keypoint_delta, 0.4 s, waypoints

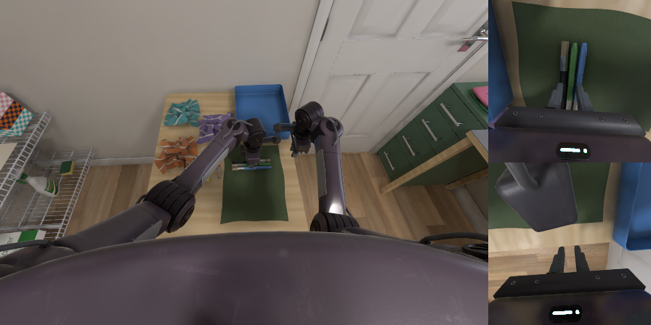R 198 659 416, 0 100 0, -5 0 100, 19. L 30 712 398, 0 100 0, 5 0 -100, 26. Base. Camera 1500, 0 87 49, 100 0 0

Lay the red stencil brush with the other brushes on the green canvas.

R500500500500500500500500500 L485477501505501502492501500 B500500500
